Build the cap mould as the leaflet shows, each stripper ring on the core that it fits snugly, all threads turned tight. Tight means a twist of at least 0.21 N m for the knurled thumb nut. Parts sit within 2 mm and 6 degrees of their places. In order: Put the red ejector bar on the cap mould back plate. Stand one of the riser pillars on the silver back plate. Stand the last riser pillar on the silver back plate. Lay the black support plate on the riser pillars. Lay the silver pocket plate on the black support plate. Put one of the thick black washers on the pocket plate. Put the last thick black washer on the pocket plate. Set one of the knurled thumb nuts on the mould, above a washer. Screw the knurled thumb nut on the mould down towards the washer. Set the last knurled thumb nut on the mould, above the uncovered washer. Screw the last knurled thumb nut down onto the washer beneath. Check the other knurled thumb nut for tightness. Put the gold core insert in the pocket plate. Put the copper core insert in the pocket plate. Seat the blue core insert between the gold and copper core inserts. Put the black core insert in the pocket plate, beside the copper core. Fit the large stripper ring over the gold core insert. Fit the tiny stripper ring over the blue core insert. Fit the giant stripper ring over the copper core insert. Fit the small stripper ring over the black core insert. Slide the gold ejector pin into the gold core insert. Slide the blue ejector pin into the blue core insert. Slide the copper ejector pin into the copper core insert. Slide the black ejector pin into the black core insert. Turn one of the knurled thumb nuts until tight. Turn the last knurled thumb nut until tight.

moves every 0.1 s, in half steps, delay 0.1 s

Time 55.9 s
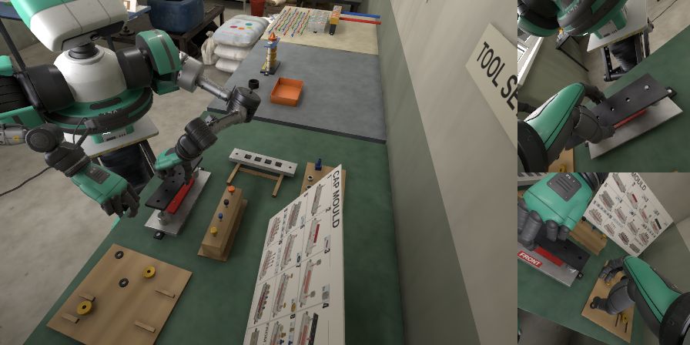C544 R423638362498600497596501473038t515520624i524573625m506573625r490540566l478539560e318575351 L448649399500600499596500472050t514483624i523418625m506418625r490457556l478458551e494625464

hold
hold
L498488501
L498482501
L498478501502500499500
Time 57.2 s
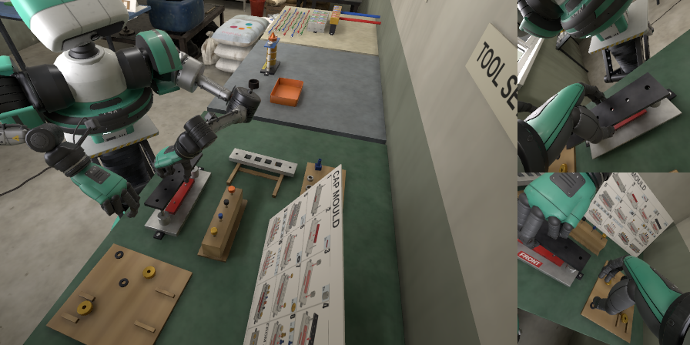C544 R423638362498600497596501473038t515520624i524573625m506573625r490540566l478539560e318575351 L448646399500600501596500472050t514483624i523418625m506418625r490457556l478458551e494624463

hold
hold
L500492500500498500500
L500492500500494500500
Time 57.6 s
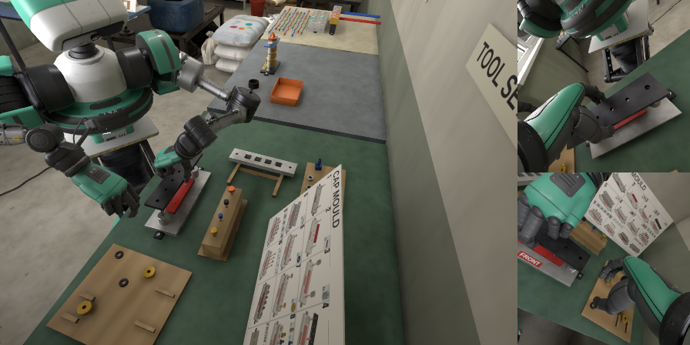C544 R423638362498600497596501473038t515520624i524573625m506573625r490540566l478539560e318575351 L448646399500600501596500472050t514483624i524418625m506418625r490457556l478458551e494624463

hold
L499492503500498500500
hold
hold
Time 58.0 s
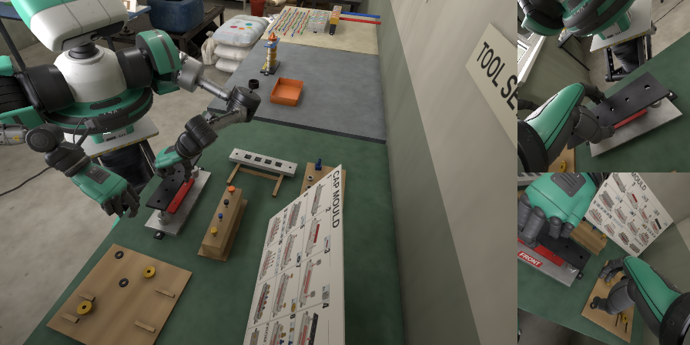C544 R423638362498600497596501473038t515520624i524573625m506573625r490540566l478539560e318575351 L449646399500600501597500475050t514483624i524418625m506418625r490457556l478458551e494624463

hold
hold
hold
L498498501
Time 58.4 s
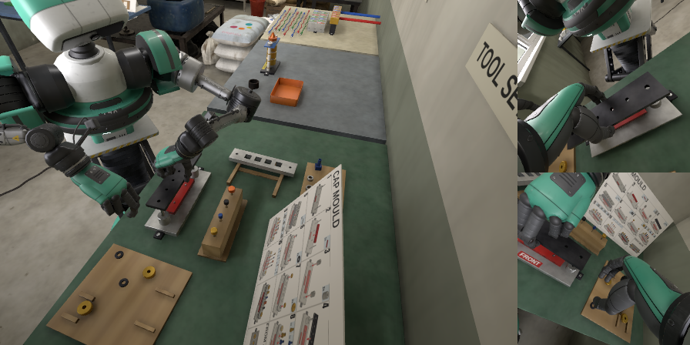C544 R423638362498600497596501473038t515520624i524573625m506573625r490540566l478539560e318575351 L449646399500600501597500475050t514483624i524418625m506418625r490457556l478458551e494624463

L496504502
L496506502
L499506503
Lt505463488
